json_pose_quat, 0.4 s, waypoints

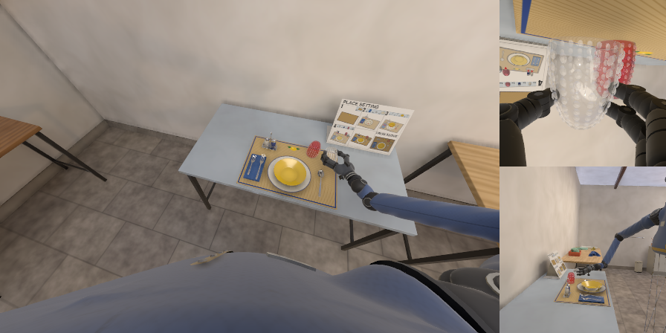R 822 -459 97, 94 30 -16, -30 95 0, 64, tips 0 -44 176, 15 45 178, -15 39 177. Base. Head 4 55. Camera 127 -4 912, 57 5 -82, 7 -100 -1
{"arm": {"position": [0.822, -0.459, 0.097], "rotation": [0.639, -0.117, 0.754, 0.097], "gripper": 0.064, "thumb": [0.000, -0.044, 0.176], "index": [0.015, 0.045, 0.178], "middle": [-0.015, 0.039, 0.177]}, "base": [0.000, 0.000, 0.000], "head": [0.075, 0.964]}

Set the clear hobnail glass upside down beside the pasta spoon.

{"arm": {"position": [0.822, -0.459, 0.087], "gripper": 0.049, "thumb": [0.000, -0.038, 0.175], "index": [0.015, 0.036, 0.177], "middle": [-0.015, 0.035, 0.176]}, "head": [0.073, 0.964]}
